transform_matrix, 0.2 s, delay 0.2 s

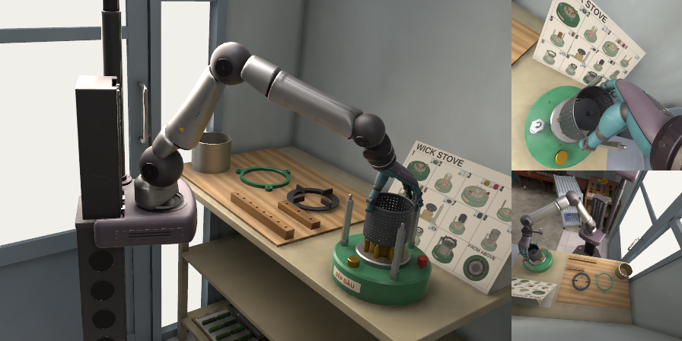R 605 -251 212, -1 0 -100, 98 19 -1, 96, tips 16 -16 121, 21 110 121, 5 107 125, -12 103 122, -28 102 104. Base. Camera -28 -1377 776, 23 90 -37, 97 -22 6
matrix: -0.193 0.981 -0.007 0.605 0.981 0.193 -0.001 -0.251 0.001 -0.007 -1.000 0.212; gripper: 0.096; thumb: 0.016 -0.016 0.121; index: 0.021 0.110 0.121; middle: 0.005 0.107 0.125; ring: -0.012 0.103 0.122; little: -0.028 0.102 0.104
base: 0.000 0.000 0.000

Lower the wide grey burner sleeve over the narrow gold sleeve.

matrix: -0.193 0.981 -0.007 0.606 0.981 0.193 -0.001 -0.251 0.001 -0.007 -1.000 0.210; gripper: 0.095; thumb: 0.013 -0.005 0.123; index: 0.019 0.096 0.125; middle: 0.006 0.095 0.126; ring: -0.012 0.100 0.123
